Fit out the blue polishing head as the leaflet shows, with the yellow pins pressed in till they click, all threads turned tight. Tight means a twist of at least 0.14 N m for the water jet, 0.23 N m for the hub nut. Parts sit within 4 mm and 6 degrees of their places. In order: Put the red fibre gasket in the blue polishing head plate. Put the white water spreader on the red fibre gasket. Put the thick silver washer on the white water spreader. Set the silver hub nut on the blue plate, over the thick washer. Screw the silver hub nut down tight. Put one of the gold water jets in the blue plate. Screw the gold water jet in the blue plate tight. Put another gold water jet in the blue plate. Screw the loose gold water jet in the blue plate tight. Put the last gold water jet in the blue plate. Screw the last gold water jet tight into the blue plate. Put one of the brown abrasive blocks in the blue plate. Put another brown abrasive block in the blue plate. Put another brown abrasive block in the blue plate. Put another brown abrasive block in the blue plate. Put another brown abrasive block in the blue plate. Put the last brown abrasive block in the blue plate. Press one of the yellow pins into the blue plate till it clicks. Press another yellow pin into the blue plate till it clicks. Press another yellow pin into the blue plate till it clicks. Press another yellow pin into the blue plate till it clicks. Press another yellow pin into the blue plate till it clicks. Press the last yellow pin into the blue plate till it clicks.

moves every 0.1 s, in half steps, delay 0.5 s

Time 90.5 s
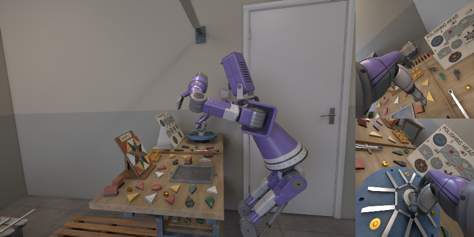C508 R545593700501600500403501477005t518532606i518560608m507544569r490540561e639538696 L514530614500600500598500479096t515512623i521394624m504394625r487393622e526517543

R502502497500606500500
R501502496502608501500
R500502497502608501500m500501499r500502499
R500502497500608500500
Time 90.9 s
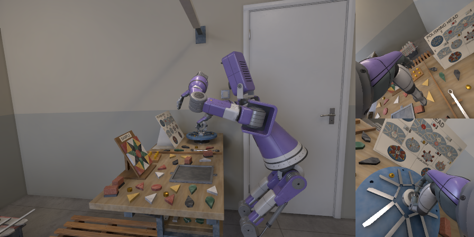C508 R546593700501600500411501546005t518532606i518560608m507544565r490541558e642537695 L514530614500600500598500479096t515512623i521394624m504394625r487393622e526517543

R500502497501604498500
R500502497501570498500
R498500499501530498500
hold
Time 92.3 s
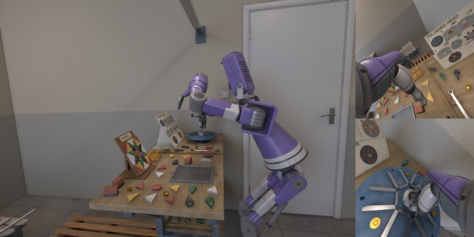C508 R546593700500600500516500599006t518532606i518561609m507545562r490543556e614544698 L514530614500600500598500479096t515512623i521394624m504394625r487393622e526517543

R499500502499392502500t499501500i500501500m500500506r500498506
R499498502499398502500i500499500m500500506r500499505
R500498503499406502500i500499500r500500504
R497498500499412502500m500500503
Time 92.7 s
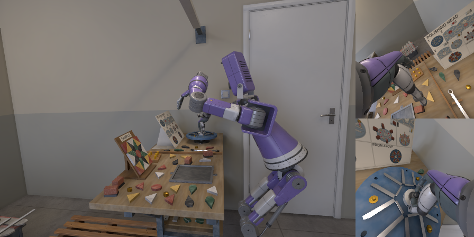C508 R546593700500600500451500587014t518526606i517567608m507544564r490542557e631539697 L514530614500600500598500479096t515512623i521394624m504394625r487393622e526517543

R497500500499414502500
R497500500499414502500
R497500500499410502500
R498500499500402500500m500500501
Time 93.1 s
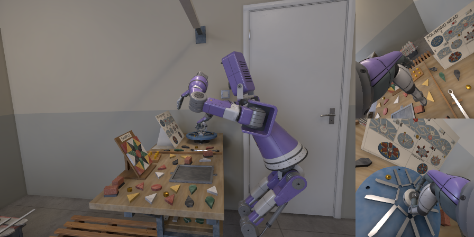C508 R546593700501600500405501532013t517527606i517567608m507544573r490540565e643537695 L514530614500600500598500479096t515512623i521394624m504394625r487393622e526517542

R498500499500398500500
R498498496500392500500
R498500496500392500500
R500500497500392500500e400512503
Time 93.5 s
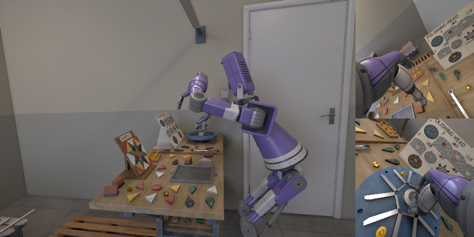C508 R545593700501600500404500470013t517527606i517567608m507544574r490540566e639538696 L514530614500600500598500479096t515512623i521394624m504394625r487393622e526517542

R501500498500428500500
R498498499501468498500
R503502500
hold
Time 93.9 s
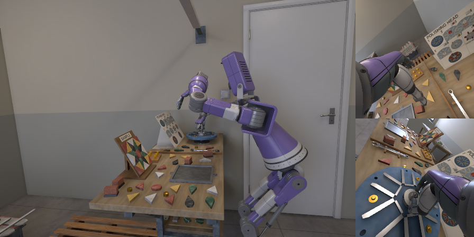C508 R545593700500600500451500413013t517527606i517567608m507544574r490540566e622542698 L514530614500600500598500479096t515512623i521394624m504394625r487393622e526517542

hold
hold
R500500500500502500500t500504500i500495500
Rt500505500
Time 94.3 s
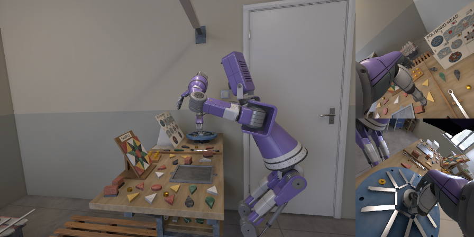C508 R545593699500600500482500402013t517527606i517567608m507544574r490540566e613542698 L514530614500600500598500479096t515512623i521394624m504394625r487393622e526517542

R500500500500502500500i500495500
Ri501495500
R500502500500502500500t500497500i501495500
R500502500500510500500t500498500i500499500
R499502502500544500500t501503498i501496497m500500499r500500499
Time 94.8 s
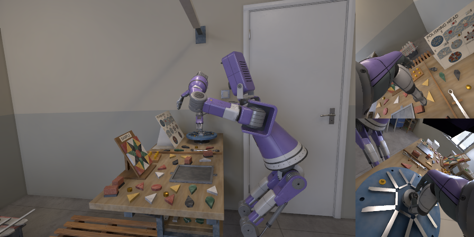C508 R545593699500600500481500402008t517530606i518563608m507544574r490540566e613542698 L514530614500600500598500479096t515512623i521394624m504394625r487393622e526517542

R500500503500582500500t501509496i501492495m500500497r500500497
R502500504500606500500t501511495i502489494
R503500502500608500500m500500497r500500497
R503500502499604502500t501511495i503487493m500500497r500500497
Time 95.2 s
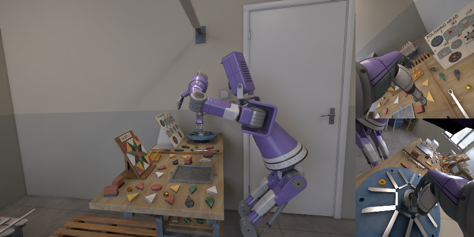C508 R545593699500600500478500402007t517529606i518560608m507544574r490540566e614542698 L514530613500600500598500479096t515512623i521394624m504394625r487393622e526517542

R504500501500600503500m500500497e575486484
R504500498500594500500t500510495m500500497r500500497
R502500497500590500500
R502500497500590500500m500500497r500501497
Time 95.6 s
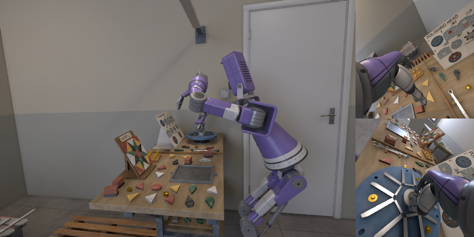C508 R545593700501600500422501437005t518532606i518560608m507544571r490540563e631540697 L514530614500600500598500479096t515512623i521394624m504394625r487393622e526517542

R502502497500588500500e503502500
R501502498502588501500t502510495m500500497r500501498
R501502498502592501500
R501502498500602500500
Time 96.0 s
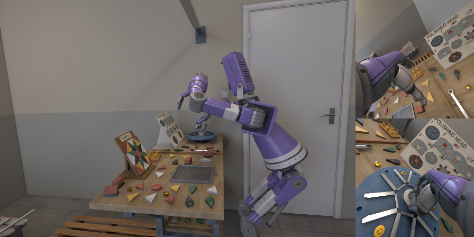C508 R545593700501600500400501500004t518532606i522560608m507544567r490540559e642537695 L514530614500600500598500479096t515512623i521394624m504394625r487393622e526517542

R500500497500608500500m500501499r500502499
R500500497502608501500
R500500497503610500500
R500500497501604498500e397522503
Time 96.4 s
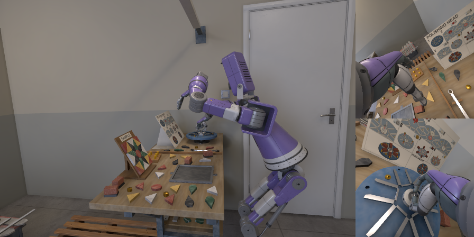C508 R546593700500600500420501561004t518533606i522560608m507544564r490542556e640537695 L514530614500600500598500479096t515512623i521394624m504394625r487393622e526517543

R500500497501574498500
R498500499501534498500
hold
hold
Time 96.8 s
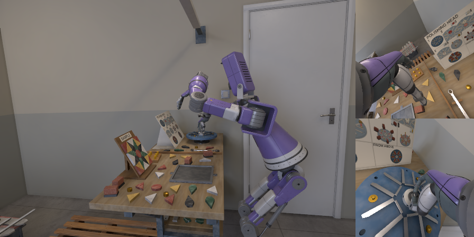C508 R546593700499600499486500599005t518533606i522559608m507545563r490543555e622542698 L514530614500600500598500479096t515512623i521394624m504394625r487393622e526517543

hold
hold
Rt502506497i499491495
Rt500501499i499498499
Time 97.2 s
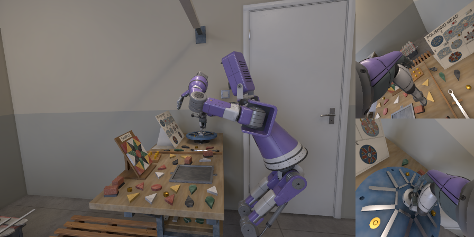C508 R546593700500600500518500598005t518533606i522560609m507545563r490544555e613544698 L514530614500600500598500479096t515512623i521394624m504394625r487393622e526517542

R498500499500498500500t500499500i501501500
R500500500500490500500t500498500i501502500
R499502502500456500500t500497501i501502500
R499502502500418500500t500497501i500502500
R500500503500396500500t500495500i499506499m500499503r500499503
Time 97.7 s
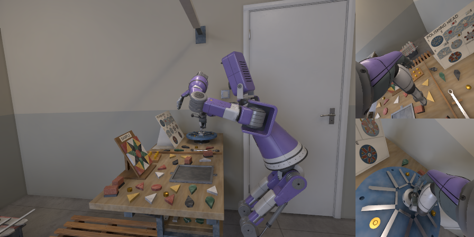C508 R546593700500600500518500598005t518533606i521560609m507545563r490544555e613544698 L514530614500600500598500479096t515512623i521394624m504394625r487393622e526517542

R500498503500392500500t499497499i498505499m500499507r500497506
R499498502500388500500i497503499m500498507r500497506e596478485
R498498499499392502500i497500500m499500506r500498506
R500498500499402502500m499500504r500500505
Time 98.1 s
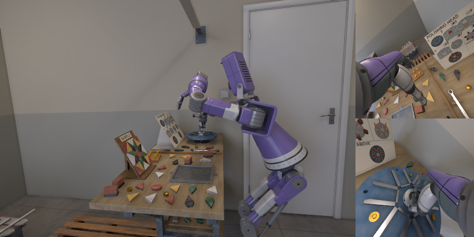C508 R546594700500600500487500599009t518530607i522563609m507545563r490544555e621542698 L514530614500600500598500479096t515512623i521394624m504394625r487393622e526517542

R499498502499410502500
R498500503499414502500i499500500m500500502
R498498503498416503500
R499498502499416502500
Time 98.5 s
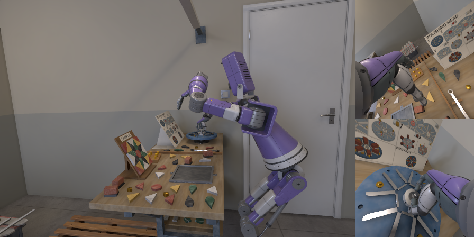C508 R546594700501600500421501561014t517527606i519567608m506543571r490540562e639538696 L514530614500600500598500479096t515512623i521394624m504394625r487393622e526517542

R497500500500410500500
R497502498500406500500
R497500498499400502500
R498498496499394502500
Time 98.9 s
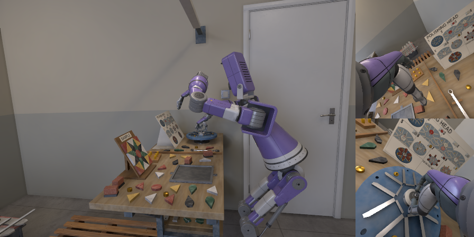C508 R545594700501600500400501503013t517527606i517567608m506543574r490541566e643536695 L514530614500600500598500479096t515512623i521394624m504394625r487393622e526517543

R498500496500392500500e406514512
R500500497500394500500
R498498499500422500500
R501504498501464498500
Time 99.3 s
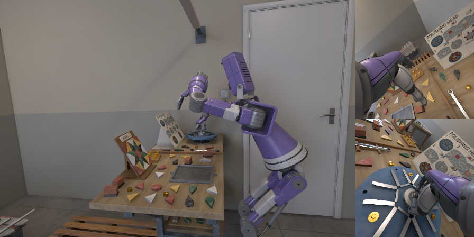C508 R545594700500600500420500439014t517527606i517567608m506543574r490541566e632540697 L514530614500600500598500479096t515512623i521394624m504394625r487393622e526517543

hold
hold
Rt500501500i500499500
Rt500505500i500495500
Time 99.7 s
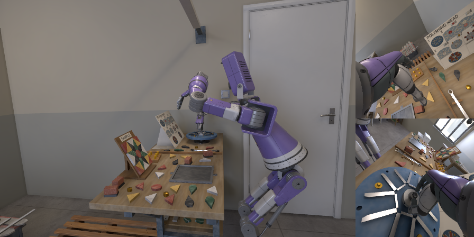C508 R545593699499600499478499402014t517527606i517567608m506543574r490541566e614542698 L514530614500600500598500479096t515512623i521394624m504394625r487393622e526517542

R500500500500502500500
Ri501495500
R500500500500502500500t500502500i501495500
R500500500501510498500t500497500i501495500
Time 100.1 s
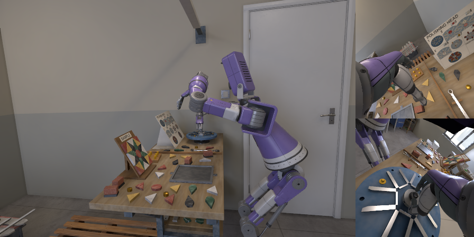C508 R545594699500600500481500402013t517527606i517567608m506543574r490541566e613542698 L514530614500600500598500479096t515512623i521394624m504394625r487393622e526517542

R500500500501546498500t500498500i500499499
R500500503500584500500t501503498i501496497m500500499r500500499
R502500504499604502500t501509496i501492495m500500497r500500497
R502500504499608502500t502511495i502489494
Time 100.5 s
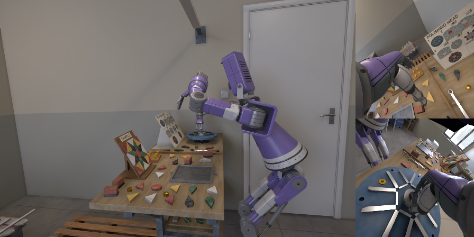C508 R545593699500600500480500402006t517531606i518561608m506543574r490541566e613542698 L514530614500600500598500479096t515512623i521394624m504394625r487393622e526517542

R503500502500604500500t501510496m500500497r500500497
R504500501500602500500m500500497r500500497
R503500500499594502500m500500497e554488486
R504500498500588503500m500500497r500500497
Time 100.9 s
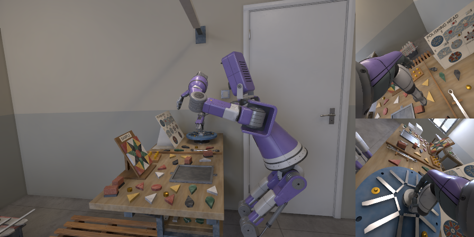C508 R545594700501600500436501423006t518531606i518560608m506543573r490541564e626541698 L514530614500600500598500479096t515512623i521394624m504394625r487393622e526517542

R502500497500584500500
R502502497500586500500m500500497r500501497
R502500497500588500500
R502500497500594500500m500500497r500501498
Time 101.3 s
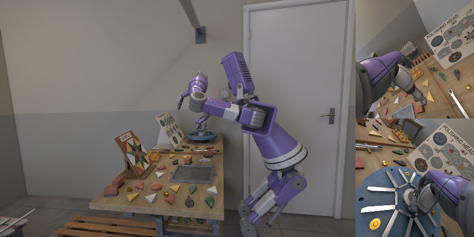C508 R545594700501600500401501485005t518532606i519561608m506543569r490541561e641537695 L514530614500600500598500479096t515512623i521394624m504394625r487393622e526517542

R501500496500602500500
R501500496502608501500
R500500497503608500500m500501499r500501499
R500500497501608498500
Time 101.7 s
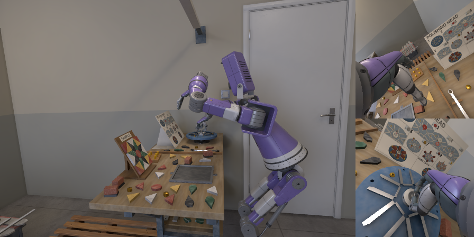C508 R546594700501600499410501544005t518532606i519561608m506543565r490542557e642536695 L514530614500600500598500479096t515512623i521394624m504394625r487393622e526517542

R500500497501608498500e396524505
R498500496501576498500
R497500498503534500500
hold
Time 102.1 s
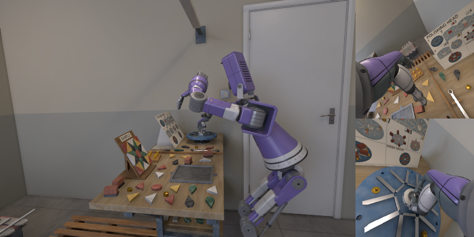C508 R546594700500600499465500594005t518532606i519561608m506544563r490542556e628540698 L514530614500600500598500479096t515512623i521394624m504394625r487393622e526517542

hold
Rt500508496m500501500
R497500500498498499500t500504498i500495497
Rt500499500i500501500m500499500
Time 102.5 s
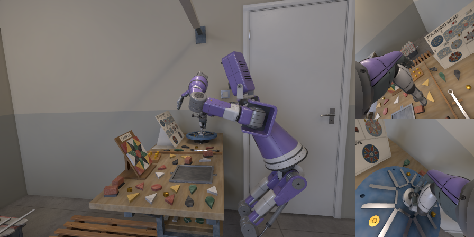C508 R546594700500600500518500598005t518532606i519561608m506544563r490543555e614544698 L514530614500600500598500479096t515512623i521394624m504394625r487393622e526517542

R497500500500490500500m500499500
R499500502500456500500t500498500i500502500
R500500503500418500500t500497500i500502500
R502500501500396500500t500495501i500504500
R500500500500392500500t500496500i499505500m500499505r500498504
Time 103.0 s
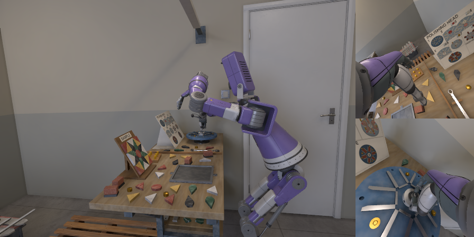C508 R546594700500600500518500598006t518532606i518561608m506545563r490543555e613544698 L514530614500600500598500479096t515512623i521394624m504394625r487393622e526517542

R499500502500390500500t500499500m500499507r500499505
R499498502499390502500i499501499m500500508r500500506e579482482
R499498502499400502500m500500506r500499506
R499498502499406502500
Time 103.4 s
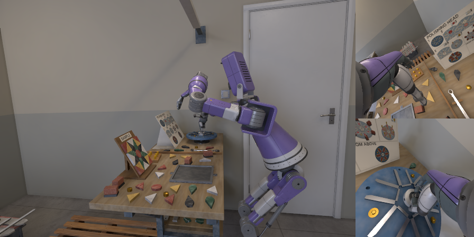C508 R546594700500600500479500598010t518529606i519563609m506544563r490543555e626541698 L514530614500600500598500479096t515512623i521394624m504394625r487393622e526517542

R499500502499412502500m500500502r500499503
R496498502499414504500
R498500503500418503500r500500501
R500500500500412500500
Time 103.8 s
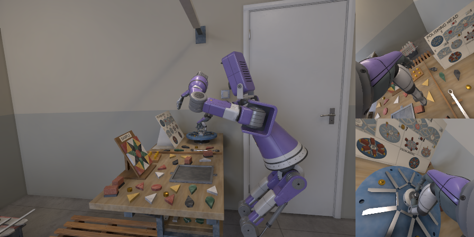C508 R546594700501600500416501555013t518527607i518567608m506543571r490542562e642537695 L514530614500600500598500479096t515512623i521394624m504394625r487393622e526517542

R497500498500404500500
R497500498500400500500
R498500496500396500500
R500500497500390500500
